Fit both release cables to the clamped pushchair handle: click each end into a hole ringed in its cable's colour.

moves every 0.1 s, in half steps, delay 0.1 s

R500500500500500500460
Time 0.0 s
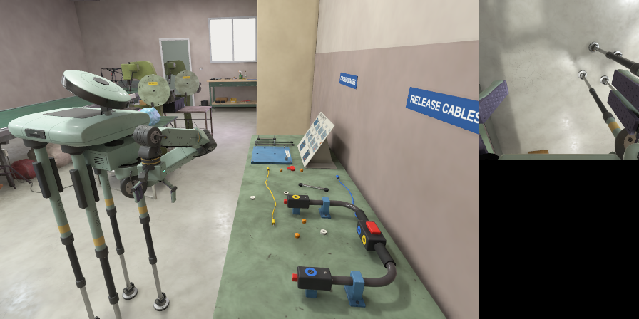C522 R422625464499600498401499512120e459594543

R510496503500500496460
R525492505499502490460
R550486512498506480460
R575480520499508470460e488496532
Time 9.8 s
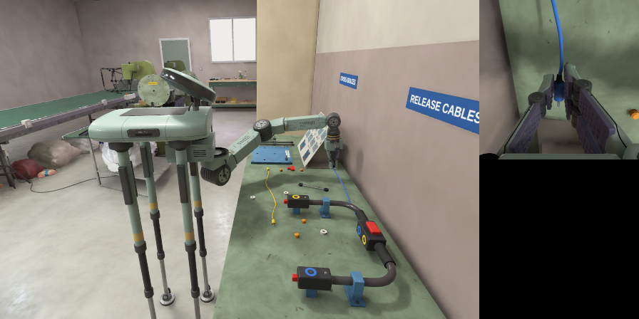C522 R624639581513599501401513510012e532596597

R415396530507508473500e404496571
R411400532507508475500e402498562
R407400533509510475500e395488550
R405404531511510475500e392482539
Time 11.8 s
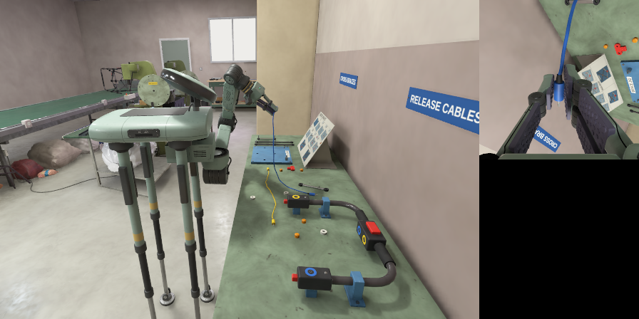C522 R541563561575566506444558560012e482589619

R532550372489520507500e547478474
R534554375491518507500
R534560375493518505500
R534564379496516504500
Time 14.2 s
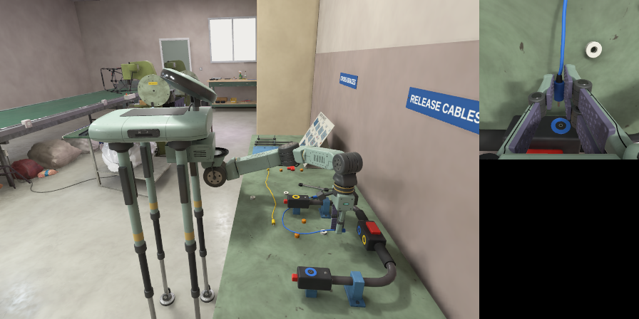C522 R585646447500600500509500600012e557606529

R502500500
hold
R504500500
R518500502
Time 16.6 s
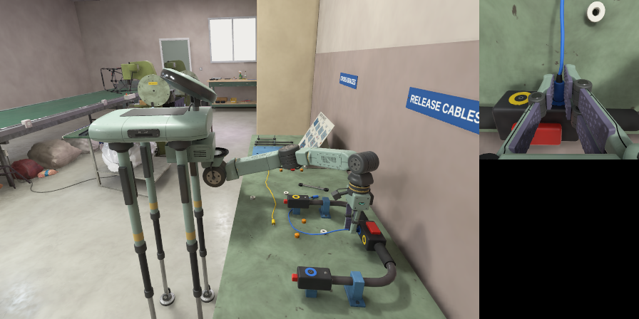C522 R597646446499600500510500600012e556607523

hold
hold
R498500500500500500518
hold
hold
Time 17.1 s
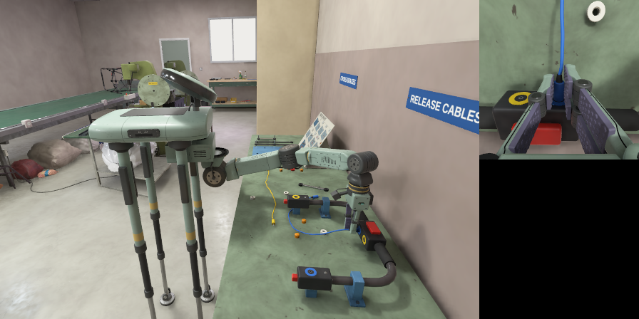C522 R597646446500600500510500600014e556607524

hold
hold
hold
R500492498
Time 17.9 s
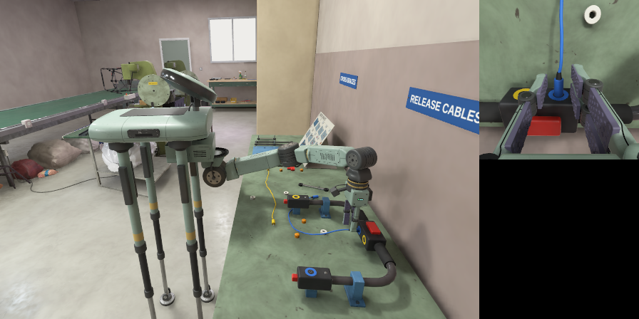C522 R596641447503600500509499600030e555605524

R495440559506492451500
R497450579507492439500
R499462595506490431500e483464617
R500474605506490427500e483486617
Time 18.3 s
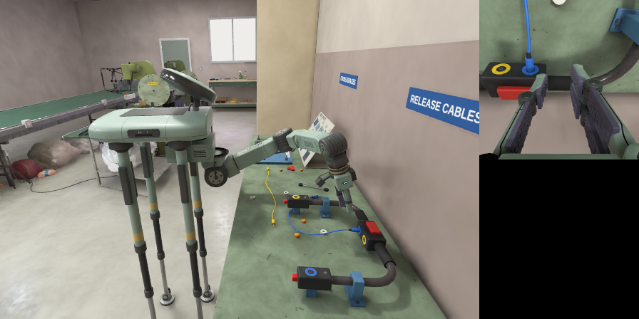C522 R596629461540592506502493600030e552593540

R502484604504490431500e486506606
R498492609500490446500e482514607
R495500615496490468500e473514612
R496512621492490499500e467524613
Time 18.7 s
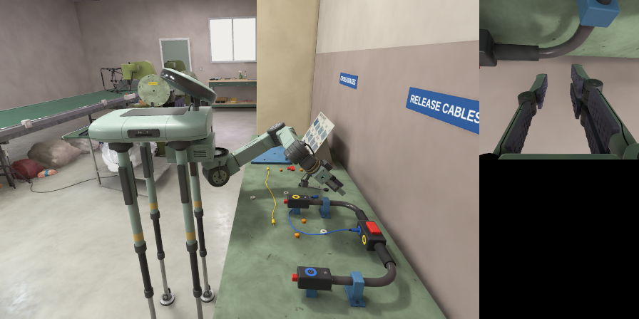C522 R595626484575565510492494599030e549593564

R496522621487488530500e460530611
R493534616484488556500e465540595
R492542608484488570500e476552573
R491552598482488574500e480542555
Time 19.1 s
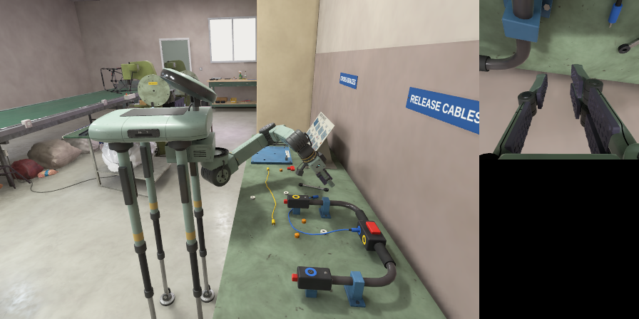C522 R594631509556582509484500599030e541599587

R492560587484488574500e480522538
R492558571487490566500e488514521
R494548551492492551500e497512508
R495532529495496531500e500504502
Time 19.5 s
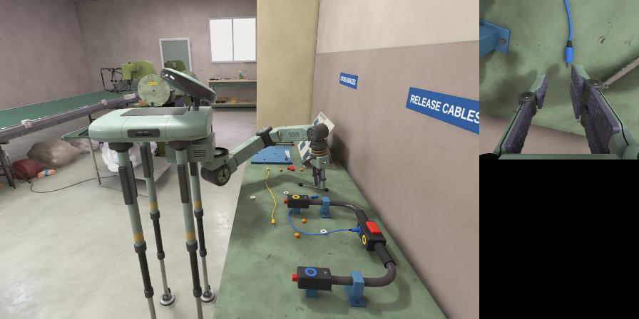C522 R592643526510600501476501597030e537605596

R497514512497498512500
hold
hold
hold
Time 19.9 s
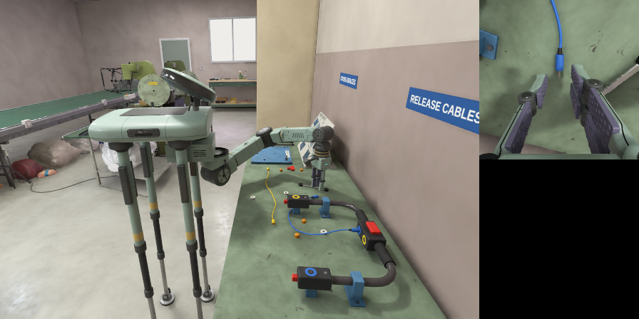C522 R592645528500600499474501597030e536606597

R490510497502500500500
R477522495
R473538495
R477548495500500502500
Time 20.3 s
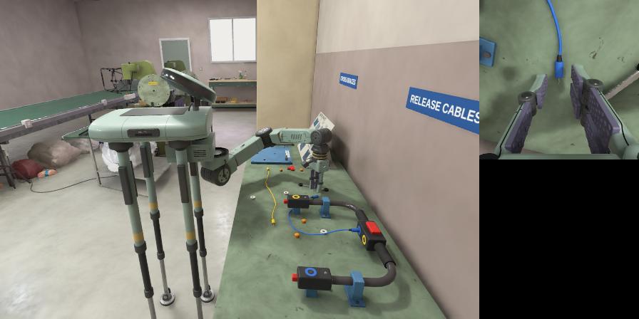C522 R589649528501600501474500597030e536607598

R485548496
R494540499
R498520500
R500506500
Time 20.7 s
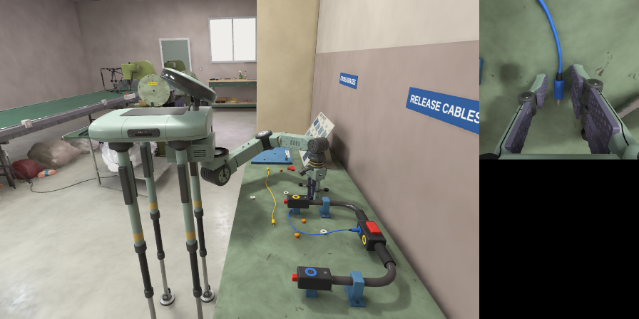C522 R586658527500600501474499597030e536611600

hold
R500500500500500500470
hold
hold
hold
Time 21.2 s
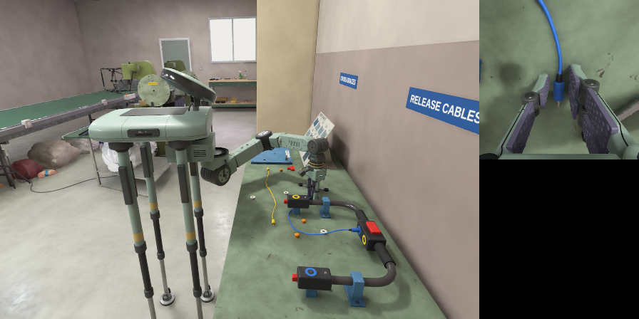C522 R586658527500600501474499597021e536612600

hold
hold
hold
hold
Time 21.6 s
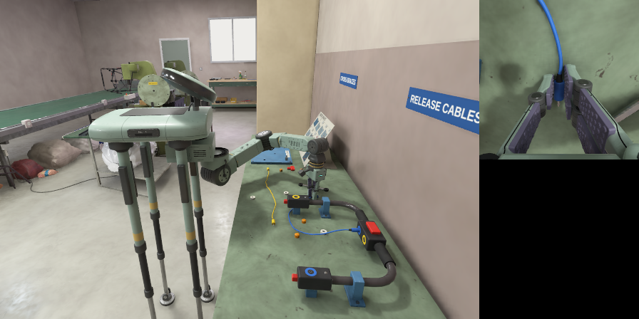C522 R586658527500600501474499597012e536612600

hold
hold
R492488499
R481476496
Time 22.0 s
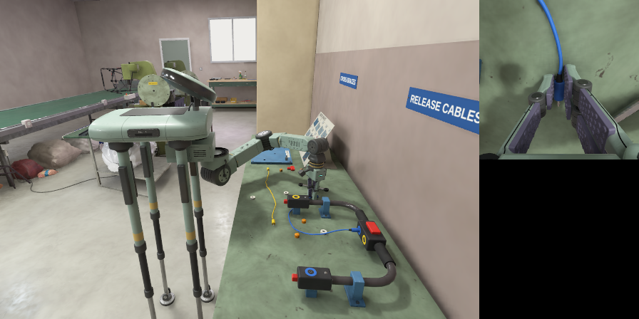C522 R586658527500600501474499597012e536612600

R461456492
R442442487
R425428476
R420420467498498502500
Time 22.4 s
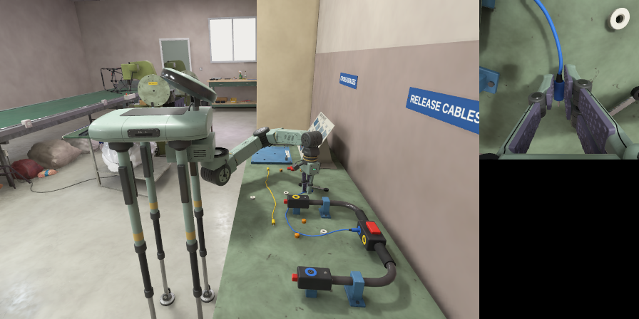C522 R576648525501600501474500597012e533607601

R430414448492492501500
R448416433484484502500
R469420419474474503500e503466475
R487422407462466502500e503472477
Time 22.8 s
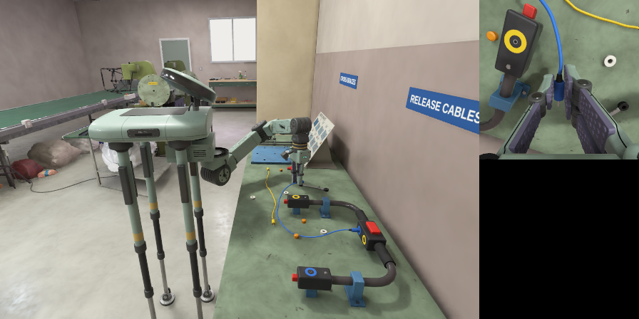C522 R563630513501600493466507594012e531598598

R503428403454458503500e506490485
R513432402448454502500e521520490
R517440401446452502500e523528491
R521444401446450500500e511512495
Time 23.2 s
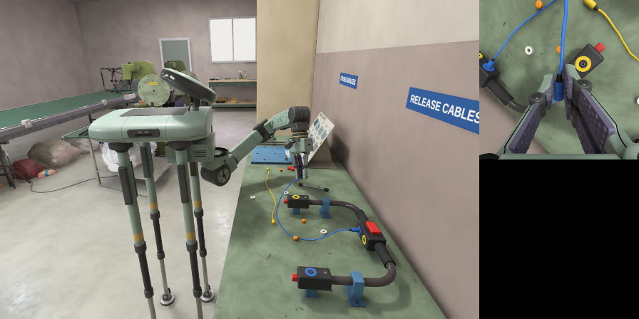C522 R564615493506593463440533573012e533595594

R523446399448450500500
R521450399448450500500e511504489
R522454397446450500500e518506480
R520460395446450500500e523502471
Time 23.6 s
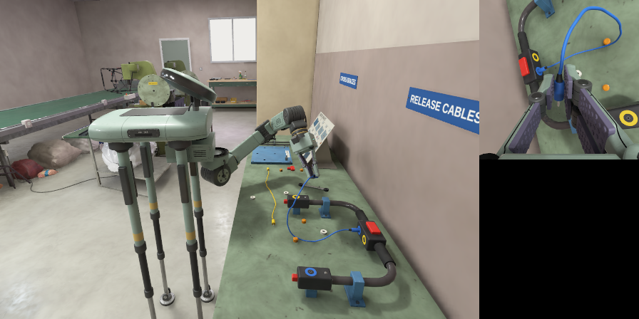C522 R568605472524574437421552531012e536596592

R514464392446450500500e535506454
R506470393448452500500e551518432
R500480391448450500500e558520409
R493486390446450500500e561522382
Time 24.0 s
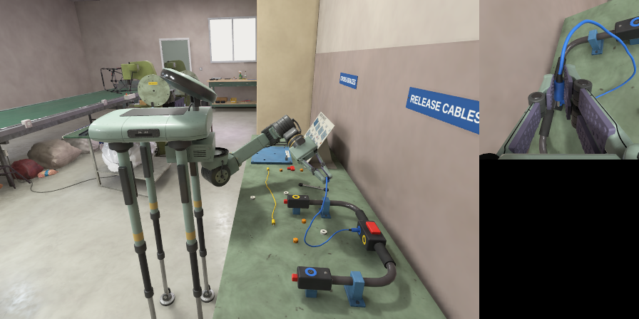C522 R571598450549549428418554481012e543597582

R482496393445450498500e553512363
R472504397446450500500
R460514400446450500500
R453522407448450500500
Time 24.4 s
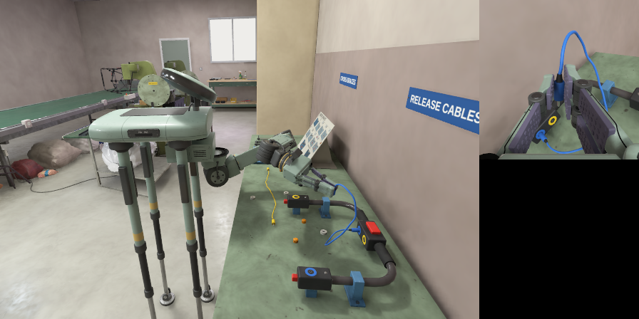C522 R567598428574523437433537436012e554599554

R445536408450450500500e477496295
R440544412454454499500e457508302
R436556417462464498500e439508322
R437566421470472499500e429502351
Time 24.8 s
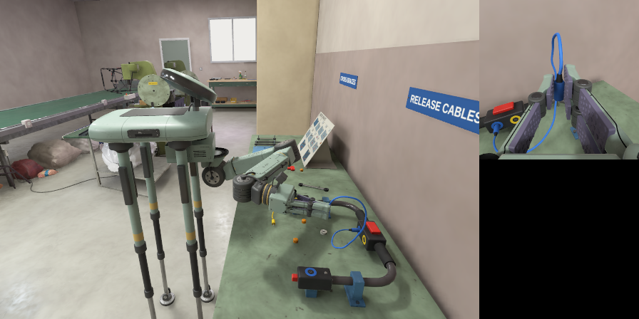C522 R556606409592505460460510409012e550598514

R444568432482484500500e432502385
R455568445492492501500e442502418
R472556463e462504450
R485538478e477502472
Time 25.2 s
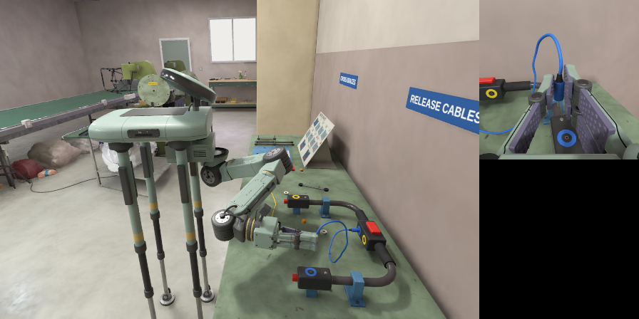C522 R545620396596500471471499404012e536599488

R495520489e488498487
R498508496
hold
hold
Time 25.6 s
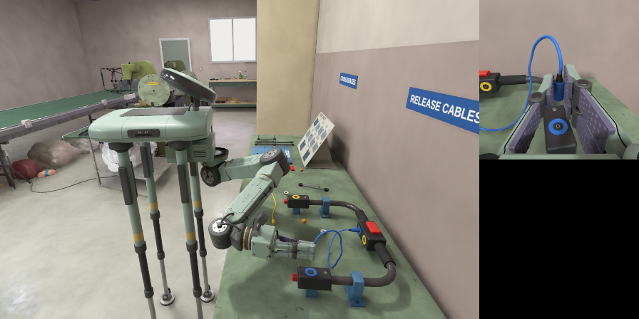C522 R544624394596500471471499404012e533599484

R502520500498500500500
R502540502e497508492
R502544500498500498500e493502491
R500530500e491498491
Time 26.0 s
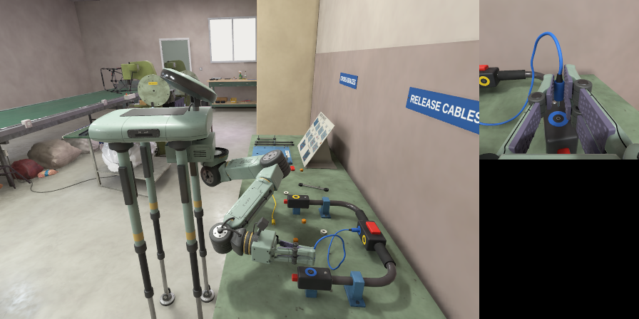C522 R544629394596500471471498404012e533601483

R498518500
R500512500
R500510500
R500510500
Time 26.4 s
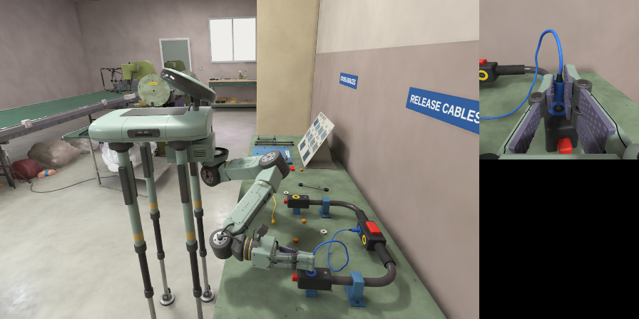C522 R544633394596499471471498404012e532601482

R500510500e496498496
R500514500e492490497
R500518500e491494495
R500522500502500502500e493498495
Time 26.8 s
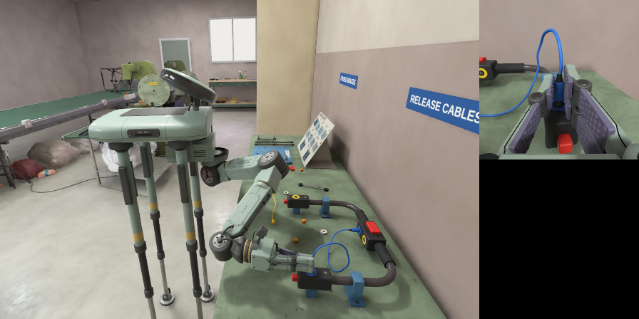C522 R544635394596498470470497405012e531600481

R502526500e495502494
R502528500e500508496
hold
R502526500
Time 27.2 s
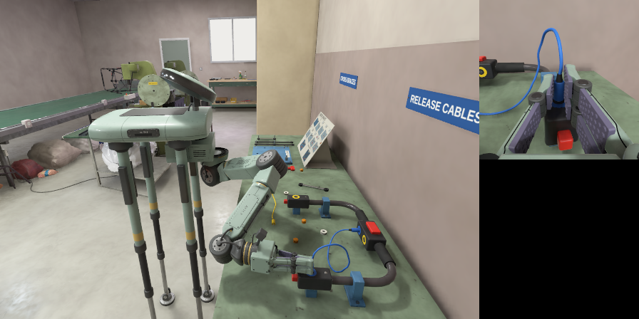C522 R544636394595497470470497405012e530600480

hold
hold
R502506500
R502496500
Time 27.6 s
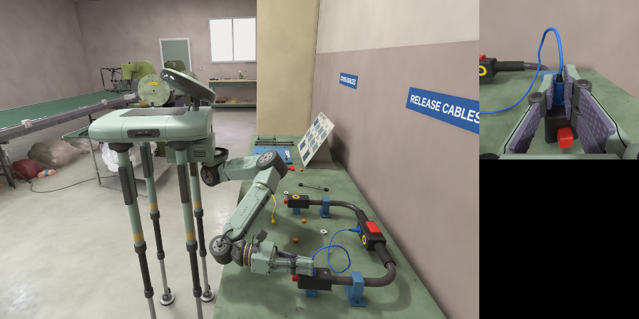C522 R544637394595498470470497405012e530600480

R502494500
hold
hold
R500500500500500500500
hold
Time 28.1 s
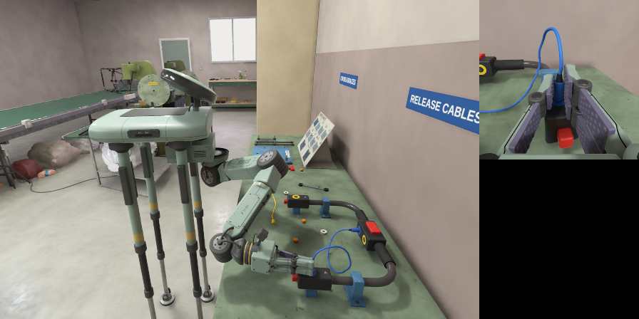C522 R544637394595500470470498405012e530600481

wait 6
R500500500500500500518
hold
hold
hold
